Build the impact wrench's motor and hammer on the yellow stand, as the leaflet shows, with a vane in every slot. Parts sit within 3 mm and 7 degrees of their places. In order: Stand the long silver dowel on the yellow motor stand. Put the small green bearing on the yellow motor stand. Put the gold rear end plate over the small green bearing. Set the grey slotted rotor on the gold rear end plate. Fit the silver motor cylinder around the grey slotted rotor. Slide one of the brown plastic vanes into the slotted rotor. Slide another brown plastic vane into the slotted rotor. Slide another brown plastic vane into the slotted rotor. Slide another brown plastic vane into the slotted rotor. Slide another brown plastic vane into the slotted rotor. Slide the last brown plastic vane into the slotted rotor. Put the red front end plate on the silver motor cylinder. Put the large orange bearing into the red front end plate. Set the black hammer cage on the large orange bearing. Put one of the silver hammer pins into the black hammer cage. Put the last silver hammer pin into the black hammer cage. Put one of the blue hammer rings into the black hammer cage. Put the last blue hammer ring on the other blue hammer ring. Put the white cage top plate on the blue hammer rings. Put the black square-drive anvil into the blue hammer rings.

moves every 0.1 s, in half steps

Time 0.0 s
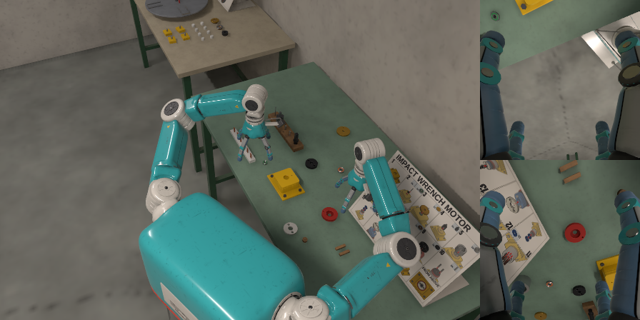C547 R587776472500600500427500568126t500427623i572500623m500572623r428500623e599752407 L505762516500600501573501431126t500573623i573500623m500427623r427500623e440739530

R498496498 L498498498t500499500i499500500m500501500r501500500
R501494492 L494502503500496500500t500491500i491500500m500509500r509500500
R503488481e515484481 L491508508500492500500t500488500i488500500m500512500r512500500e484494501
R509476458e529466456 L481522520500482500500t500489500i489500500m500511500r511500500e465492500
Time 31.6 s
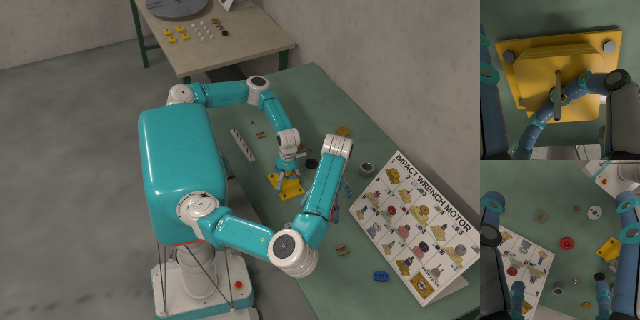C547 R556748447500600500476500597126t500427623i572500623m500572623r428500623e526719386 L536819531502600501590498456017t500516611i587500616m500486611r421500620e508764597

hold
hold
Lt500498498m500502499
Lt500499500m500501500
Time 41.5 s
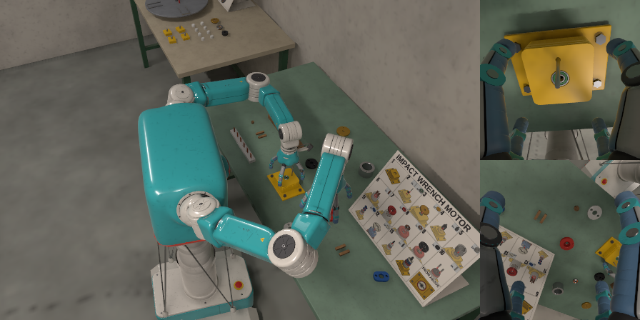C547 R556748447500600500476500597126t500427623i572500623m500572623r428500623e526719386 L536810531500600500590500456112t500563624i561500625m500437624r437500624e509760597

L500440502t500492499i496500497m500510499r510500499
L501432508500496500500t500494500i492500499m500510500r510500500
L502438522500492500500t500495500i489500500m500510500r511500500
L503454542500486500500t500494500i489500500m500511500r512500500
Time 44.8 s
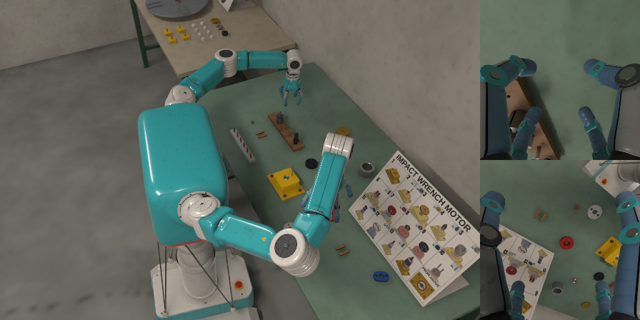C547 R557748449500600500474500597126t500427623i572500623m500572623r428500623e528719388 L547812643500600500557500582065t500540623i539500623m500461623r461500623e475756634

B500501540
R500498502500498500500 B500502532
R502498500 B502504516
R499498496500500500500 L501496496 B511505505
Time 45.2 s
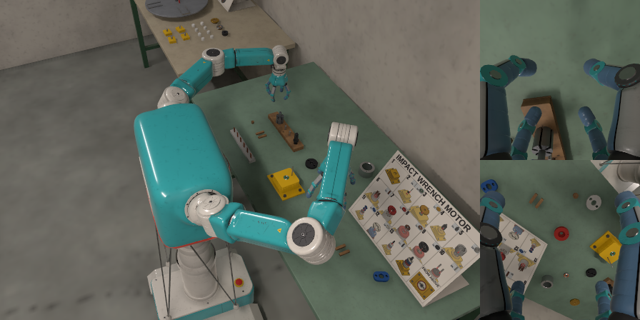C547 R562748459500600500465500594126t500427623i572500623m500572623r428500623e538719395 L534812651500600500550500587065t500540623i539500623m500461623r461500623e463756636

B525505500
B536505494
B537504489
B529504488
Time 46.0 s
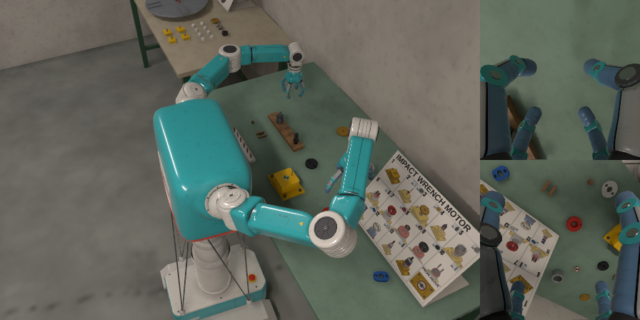C547 R575747461500600500468500595126t500427623i572500623m500572623r428500623e550719399 L554811655500600500552500585065t500540623i539500623m500461623r461500623e483756642

R502500500 B498501450
L502496498 B498500441
B497498436
R500496500 L500498500 B497495432
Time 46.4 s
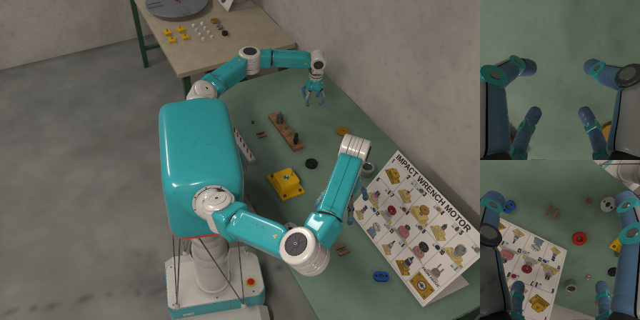C547 R566748444500600500484500599126t500427623i572500623m500572623r428500623e530719386 L577812638500600500566500575065t500540623i539500623m500461623r461500623e505756637

B498493431
L502498498 B498491435
B498489443
B499487454
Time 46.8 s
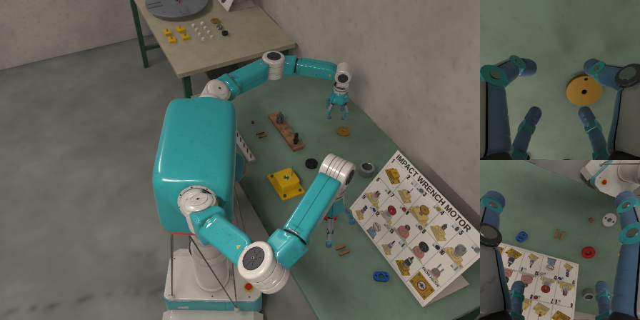C547 R552748427500600500503500600126t500427623i572500623m500572623r428500623e506719377 L599812616500600500578500562065t500540623i539500623m500461623r461500623e528756628

L498496502 B500485468
L496496501 B501483482
L496496503
R498496502 L496496503
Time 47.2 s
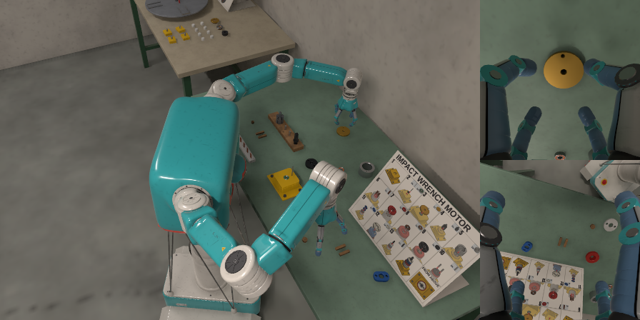C547 R547748422500600500509500600126t500427623i572500623m500572623r428500623e498719375 L605812608500600500582500557065t500540623i539500623m500461623r461500623e534756624

hold
hold
L498498500
hold
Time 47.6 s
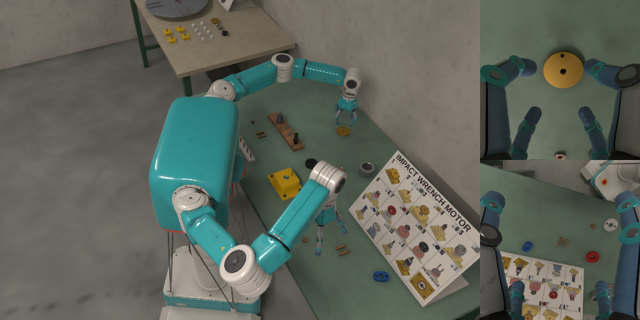C547 R547748422500600500509500600126t500427623i572500623m500572623r428500623e498719375 L605812608500600500582500557065t500540623i539500623m500461623r461500623e534756624

hold
hold
L501498496500498500500 B500500500
L504500489500496500500
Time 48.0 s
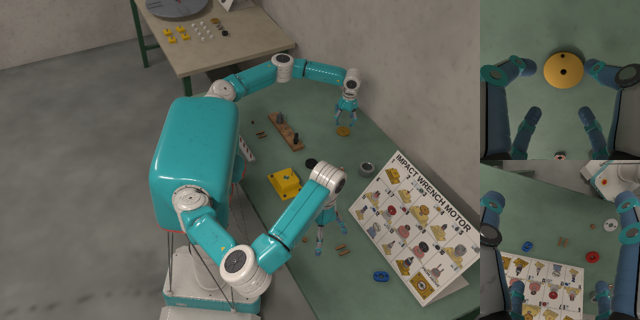C547 R547748422500600500509500600126t500427623i572500623m500572623r428500623e498719375 L605812608500600500582500558065t500540623i539500623m500461623r461500623e534756624

L502508487
R500498500 L502522498500498500500
L500534502
L498536502
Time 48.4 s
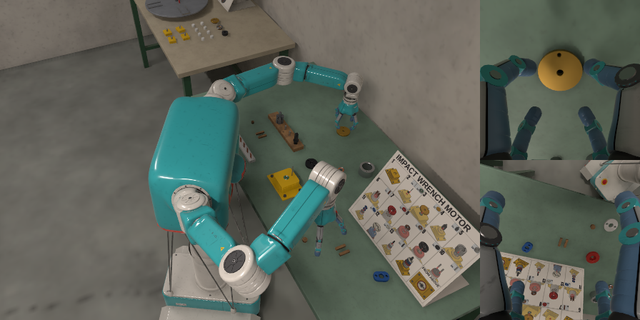C547 R547748422500600500509500600126t500427623i572500623m500572623r428500623e498720375 L606817606500600500581500559065t500540623i539500623m500461623r461500623e535759623

R496496501 L496528501
L498518500
hold
L498498500
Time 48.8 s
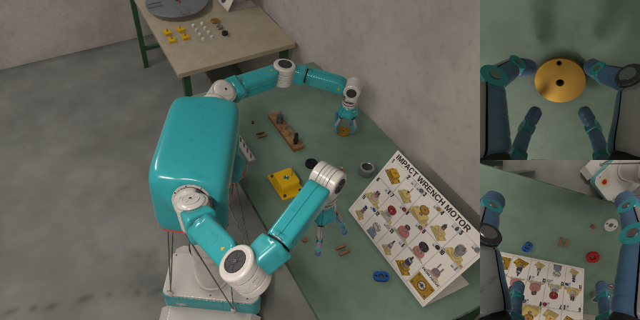C547 R547748422500600500509500600126t500427623i572500623m500572623r428500623e498720375 L606822606500600500581500559065t500540623i539500623m500461623r461500623e536761622

R498496500
hold
L500498500
L500510500
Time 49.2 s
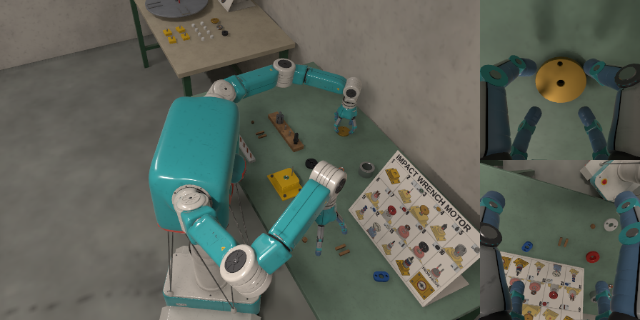C547 R547748422500600500509500600126t500427623i572500623m500572623r428500623e498719375 L606822606500600500581500559065t500540623i539500623m500461623r461500623e536761622

L498520500
R496498499 L498524498
L500518498
L500510500
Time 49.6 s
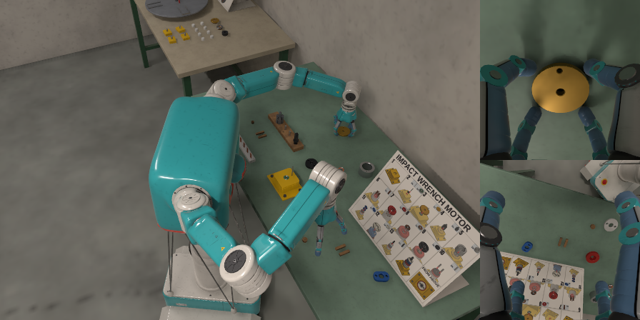C547 R547748422500600500509500600126t500427623i572500623m500572623r428500623e498720375 L606827606500600500581500559065t500540623i539500623m500461623r461500623e536763621

R498496500
Lr499500500
hold
Lt500496500i496500500m500504500r504500500
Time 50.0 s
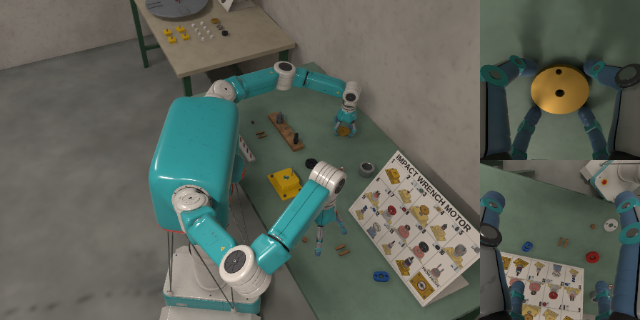C547 R547748422500600500509500600126t500427623i572500623m500572623r428500623e498720375 L606827606500600500581500559066t500540623i539500623m500460623r461500623e536764621

L498500500t500495500i495500500m500505500r505500500
Lt500495500
Lt500495500i495500500m500505500r505500500
Lt500500499i501500500m500505500r505500500
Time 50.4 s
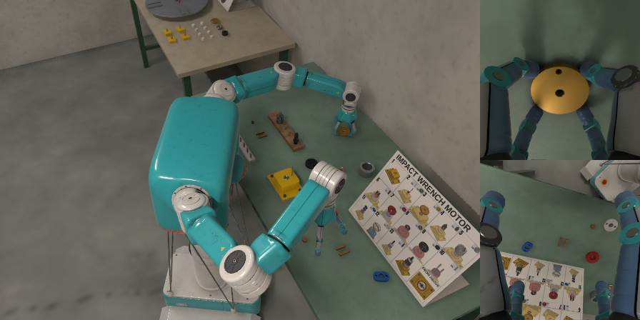C547 R547748422500600500509500600126t500427623i572500623m500572623r428500623e498720375 L606827606500600500581500559058t500535623i536500623m500464623r464500623e536764621

Lt500501500i501500500m500505500r501500500
Lt500496499i495500499m500504499r504500499
Lt500490498i487500497m500511497r511500497
Lt500485497i481500495m500518495r518500495
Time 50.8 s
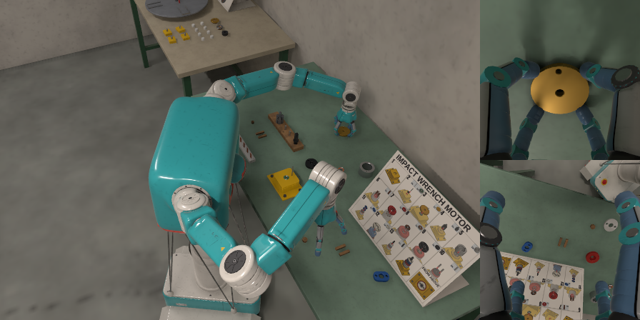C547 R547748422500600500509500600126t500427623i572500623m500572623r428500623e498720375 L606827606500600500581500559056t500535623i535500623m500465623r465500623e536764621

Lt500485496i480500494m500519494r520500494
Lt500486496
L498492502
L498486502
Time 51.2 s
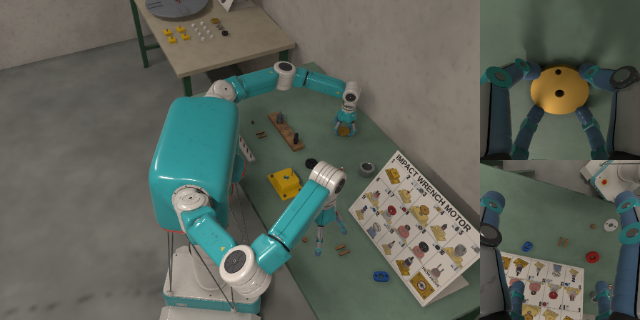C547 R547748422500600500509500600126t500427623i572500623m500572623r428500623e498720375 L606827606500600500581500559054t500534623i534500623m500466623r466500623e536763621

L498480500
L498478500
L498484500
L498490500
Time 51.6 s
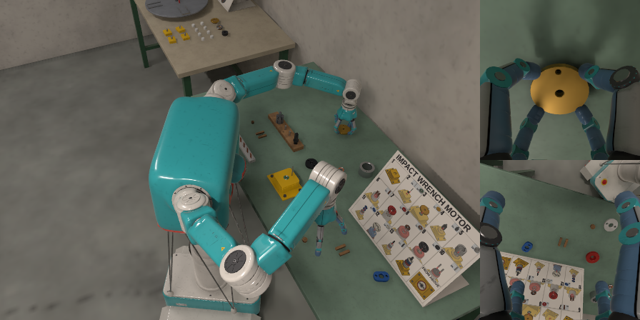C547 R547748422500600500509500600126t500427623i572500623m500572623r428500623e498720375 L606825606500600500581500559054t500534623i534500623m500466623r466500623e536762622

hold
hold
L490490490500502500500
L480484479500508500500
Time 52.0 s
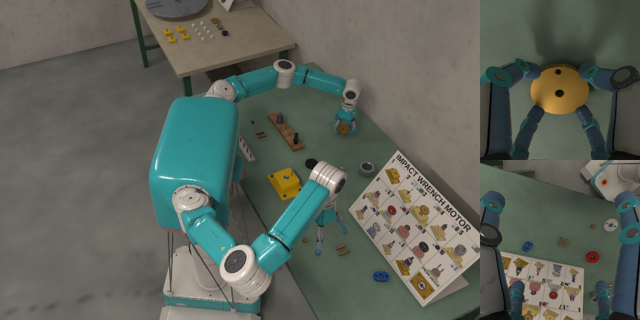C547 R547748422500600500509500600126t500427623i572500623m500572623r428500623e498720375 L605824606500600500581500559054t500534623i534500623m500466623r466500623e535762622

L465476463500514500500
L450470446500520500500
L435464430500528500500
L425458420498532500500
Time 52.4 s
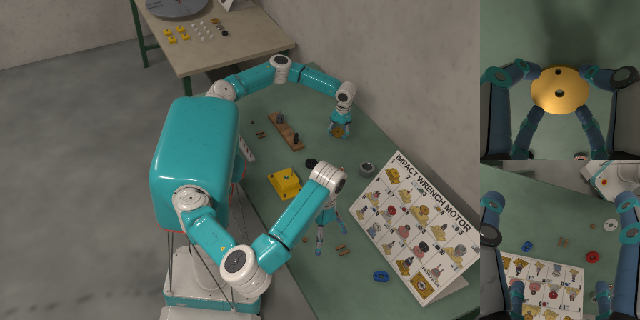C547 R547748422500600500509500600126t500427623i572500623m500572623r428500623e498720375 L597820597500600501588500548054t500534623i534500623m500466623r466500623e531759628

L423456418498532500500i481499495m499518495r518499495
L423454416500532500500i481499495m499518495r518499495
L423454416500532502500i481499495m499518495r519499495
L425454416498532502500i482499494m499518494r519499494
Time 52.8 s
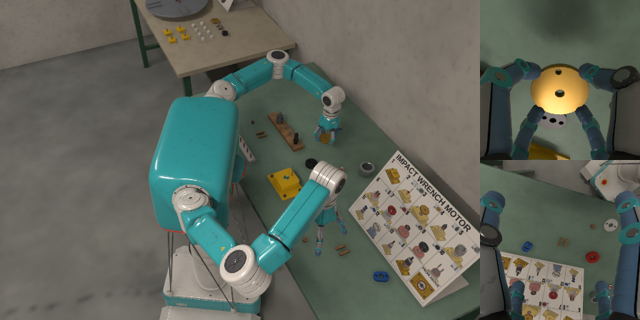C547 R547748422500600500509500600126t500427623i572500623m500572623r428500623e498720375 L579810577501600501597499523054t500534623i534500623m500466623r466500623e530755630

L425456416498534502500i482499494m499518495r519499494
L423456416498534500500i481498494m499518495r519498494
L422456414500532500500i482498494m499518495r519498494
L423456416500532502500i482498494m499518495r519498494
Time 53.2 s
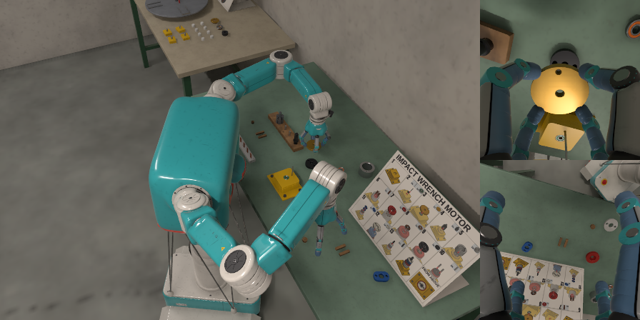C547 R547748422500600500509500600126t500427623i572500623m500572623r428500623e498720375 L563802559501600500600499498054t500534623i534500623m500466623r466500623e534753625

L423456416498532502500i482498494m499518495r519498494
L423456418498532500500i482498494m499518495r519498494
L428460425500530500500i482498494m499518495r519498494
L438464434500526502500i482498494m498518494r519498494
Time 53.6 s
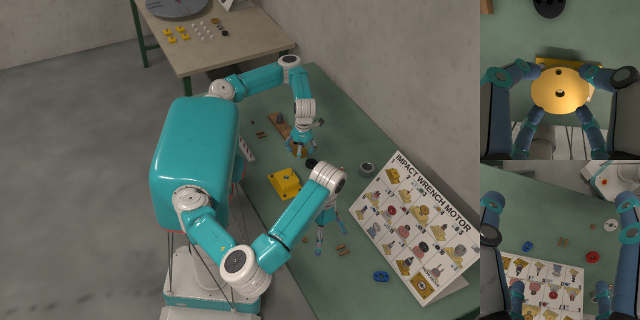C547 R547748422500600500509500600126t500427623i572500623m500572623r428500623e498720375 L549794543501600500597499478054t500534623i534500623m500466623r466500623e542750613

L448472444500522502500i482498494m498518494r519498494e527482445
L456482455500518500500i482498494m498518494r519498494
L466504467500512500500i482498494m498518495r519498494
L478522477500508500500i482498494m498518495r519498494
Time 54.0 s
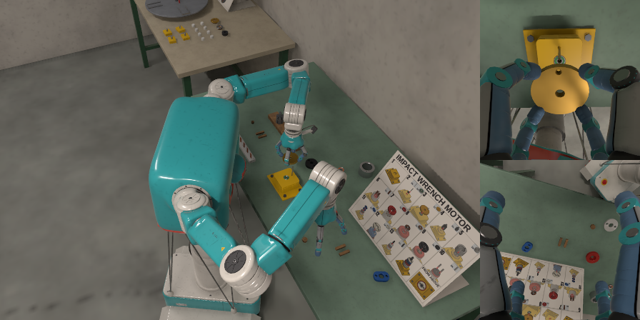C547 R547748422500600500509500600126t500427623i572500623m500572623r428500623e498720375 L539790532501600501593499463054t500534623i534500623m500466623r466500623e547748602

L488526488498506502500i482498494m498518495r519498494
L495518495i482498494m498518495r519498494
L496508501500500500500i482498494m498518495r519498494
L498500500i482498494m498518495r519498494
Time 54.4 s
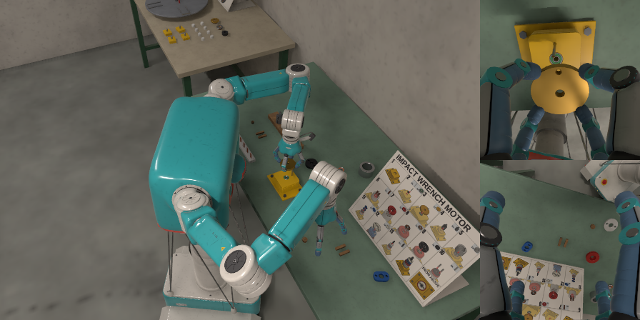C547 R547748422500600500509500600126t500427623i572500623m500572623r428500623e498720375 L537796530500600500592500460054t500534623i534500623m500466623r466500623e548751600

Li482498494m498518495r519498494
Li482497494m498518495r519497494
L498496500i482497494m498518494r519497494
L498502502500500498500i482497494m498518494r519497494
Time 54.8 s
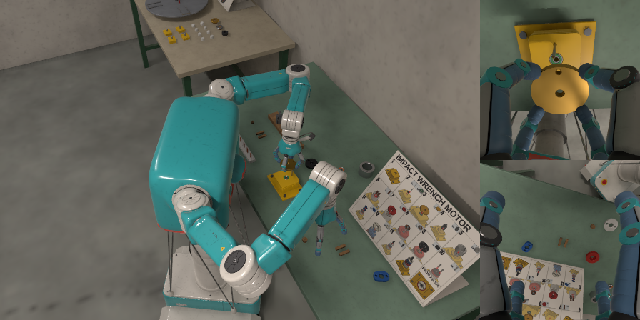C547 R547748422500600500509500600126t500427623i572500623m500572623r428500623e498720375 L537796530500600500592500460054t500534623i534500623m500466623r466500623e548752600

L499508504i482497494m498518494r519497494
L497512507i482497494m498518495r519497494
L499514508502500498500i482497495m498518495r519497494
L499516506i482497495m498518495r519497494
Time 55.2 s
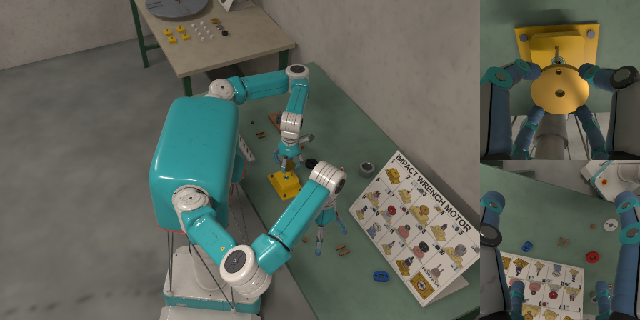C547 R547748422500600500509500600126t500427623i572500623m500572623r428500623e498720375 L537800531501600501592499460054t500534623i534500623m500466623r466500623e548753601

L499516504i482497495m497518495r519497494
L498510500i482497495m497518495r519497494
L498506500i482497494m497519494r519497494
R498496500 L498508500i482497494m497519494r519497494
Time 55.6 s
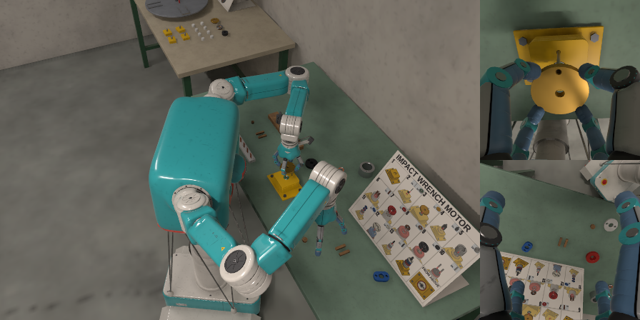C547 R547748422500600500509500600126t500427623i572500623m500572623r428500623e498720375 L537803531501600501592499460054t500534623i534500623m500466623r466500623e547755602

L498514500i482497494m497519494r519497493
L498520500i482497495m497519495r519497494
L498524500i482497495m497519495r519497494
L498526500i482497494m497519494r519497494
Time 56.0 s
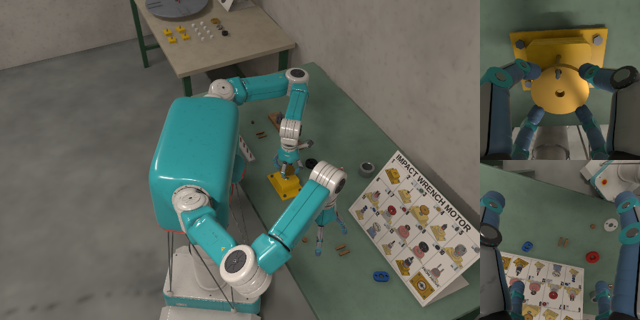C547 R547748422500600500509500600126t500427623i572500623m500572623r428500623e498720375 L537808531501600501592499460054t500534623i534500623m500466623r466500623e547759602

L498526500i482497494m497519494r519497494
L498526500i482497494m497519494r519497494
L498524500i482497494m497519494r519497494
L498518500i482497494m497519494r519497494
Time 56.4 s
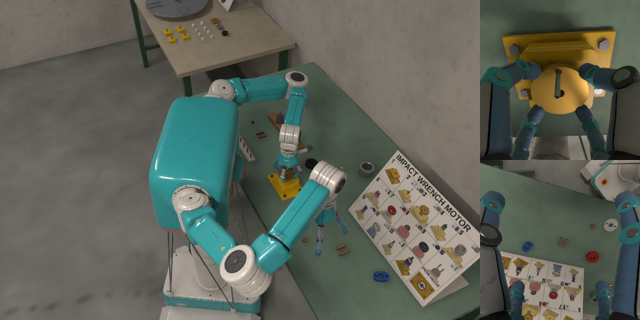C547 R547748422500600500509500600126t500427623i572500623m500572623r428500623e498720375 L537814531501600501592499460054t500534623i534500623m500466623r466500623e546763602

L498510500i482497494m497519494r519497494
L498502500i482497494m497519494r519497494
Li482497495m497517495r518497495
Li483497495m497517495r518497495
Li483497495m497517495r518497495
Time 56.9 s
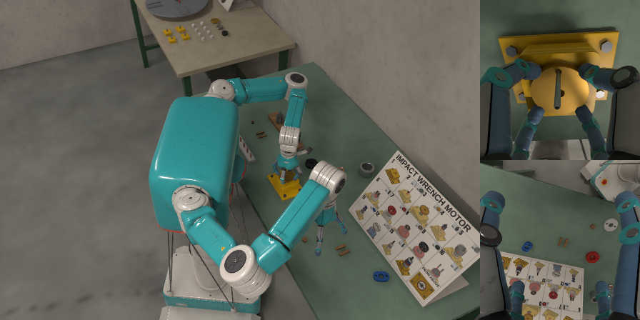C547 R547748422500600500509500600126t500427623i572500623m500572623r428500623e498720375 L537816531501600501592499460054t500534623i534500623m500466623r466500623e546764602

L498500500t500490497i487498496m498513497r514498496
Lt500497499i495499499m499505499r505499499
Lt500501500i501500500m500499500r499500500
Lt500502500i502500500m500498500r498500500
Lt500503500i503500500m500497500r497500500
Lt500504500i504500500m500496500r496500500
Lm500495500r496500500
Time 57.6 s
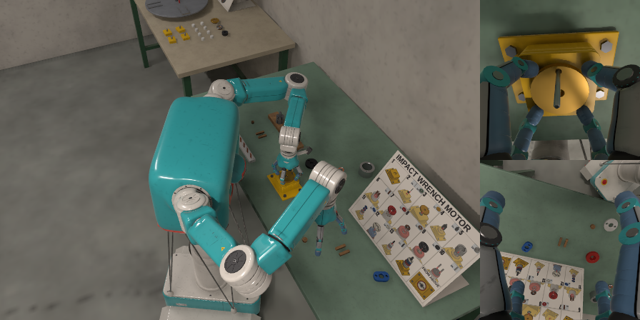C547 R547748422500600500509500600126t500427623i572500623m500572623r428500623e498720375 L537816531501600500592499460059t500537623i537500623m500464623r464500623e546764602

Li504500500r495500501
L498496502m500495501
L498486500r496500501
L500470500i501500500m500499500r496500500
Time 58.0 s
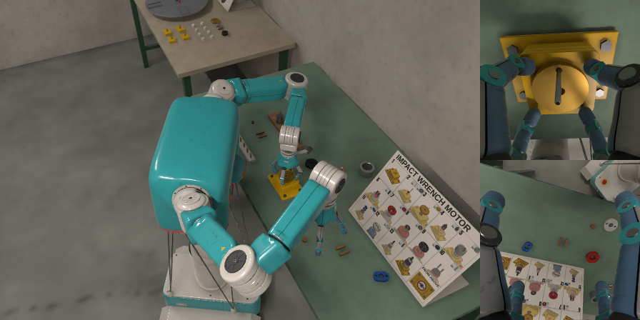C547 R547748422500600500509500600126t500427623i572500623m500572623r428500623e498720375 L537815531501600501592499460067t500540623i541500623m500459623r460500623e546763602

L500444500i499500500m500501500r499500500
L498426500r501500500
L503424506500502500500
L509432515500504500500
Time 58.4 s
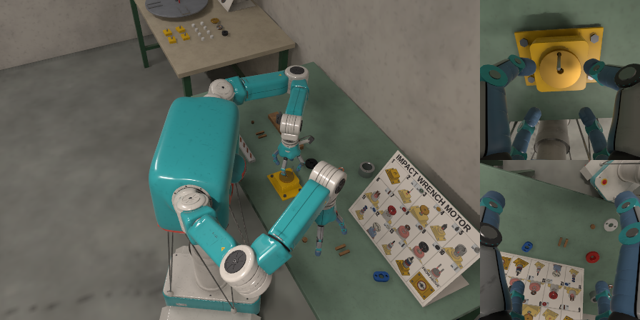C547 R547748422500600500509500600126t500427623i572500623m500572623r428500623e498720375 L538800532502600501591499459066t500540623i540500623m500460623r460500623e547755602

L522450533500504500500
L535472549500506500500
L546488567500510500500
L557498582500512500500
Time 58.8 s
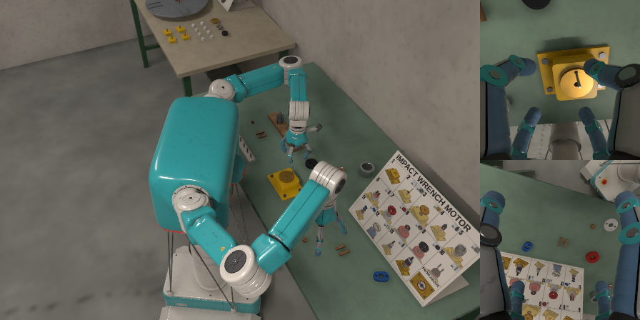C547 R547748422500600500509500600126t500427623i572500623m500572623r428500623e498720375 L546796544502600501589499454066t500540623i540500623m500460623r460500623e542751613

L565502592500514500500
L570502598500514500500
L570502602500514500500
L568502600500514500500
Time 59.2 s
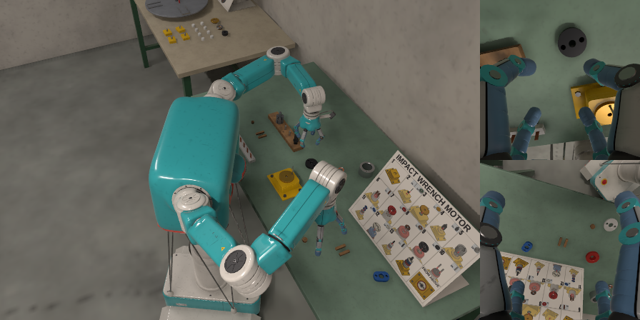C547 R547748422500600500509500600126t500427623i572500623m500572623r428500623e498720375 L560797565501600500583499445066t500540623i540500623m500460623r460500623e531750629

L567502596500514500500
L562502589500514500500
L551500574502512500500
L540498558502510500500
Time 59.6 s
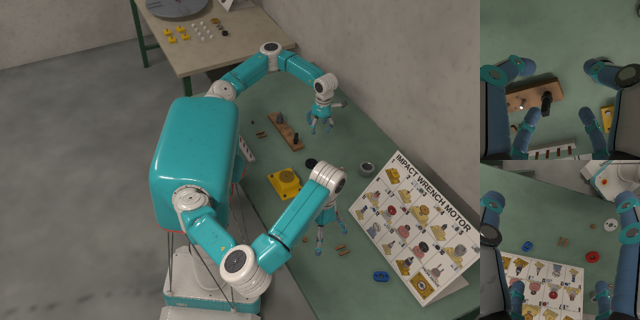C547 R547748422500600500509500600126t500427623i572500623m500572623r428500623e498720375 L573798582500600500578500437066t500540623i540500623m500460623r460500623e524749635

L527500540
L515500526500504500500
L506498511
hold
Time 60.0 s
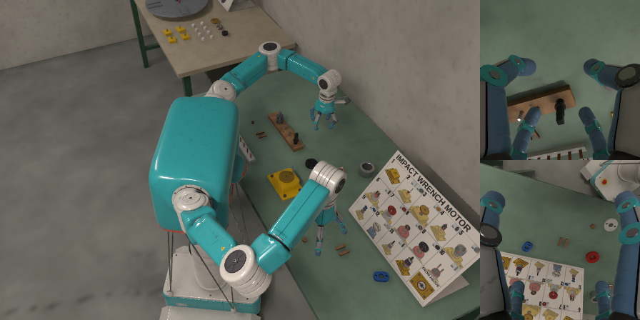C547 R547748422500600500509500600126t500427623i572500623m500572623r428500623e498720375 L576798587500600500576500435066t500540623i540500623m500460623r460500623e523749636

hold
hold
B499500504
B498500516
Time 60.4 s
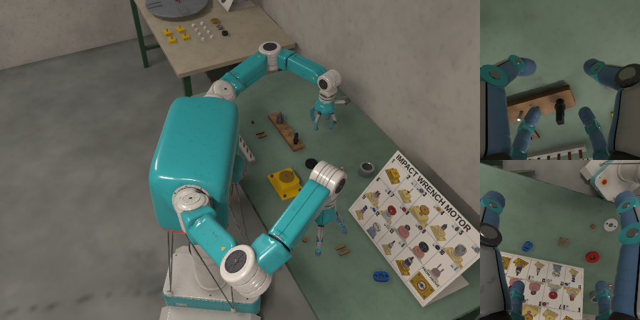C547 R548748423500600500508500600126t500427623i572500623m500572623r428500623e498720375 L576798588500600500577500436066t500540623i540500623m500460623r460500623e523749636

B496500534
R496496503 L494496503 B493501550
B492502560
R500498502 L498496502 B491504567
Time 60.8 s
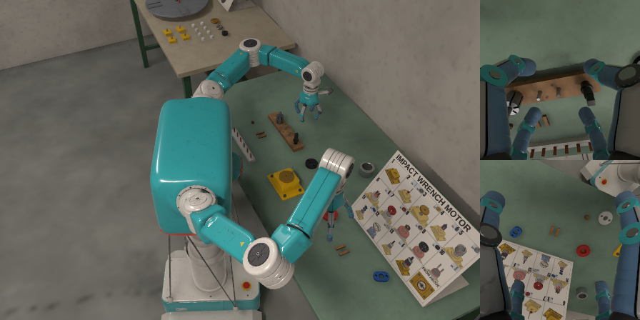C547 R555748435500600500494500600126t500427623i572500623m500572623r428500623e512720380 L559798603500600500585500447066t500540623i540500623m500460623r460500623e503749642

B491505569
B492507567
B493509559
B495511545
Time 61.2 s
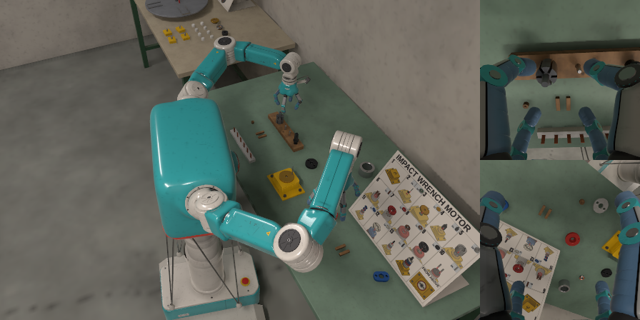C547 R563748451500600500478500598126t500427623i572500623m500572623r428500623e529720390 L540798617500600500592500462066t500540623i540500623m500460623r460500623e477749647

B496512528
hold
R497496494 L501496496
hold
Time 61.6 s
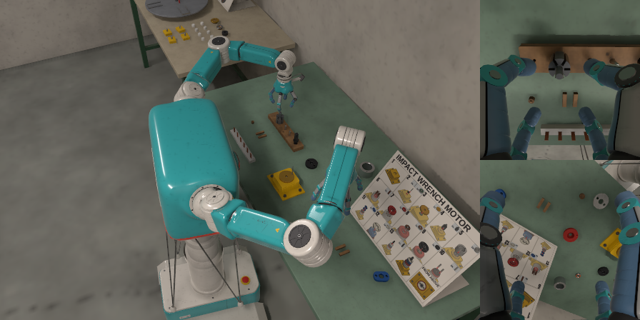C547 R565748454500600500475500597126t500427623i572500623m500572623r428500623e535720393 L537798619500600500594500465066t500540623i540500623m500460623r460500623e470749647

hold
hold
hold
hold
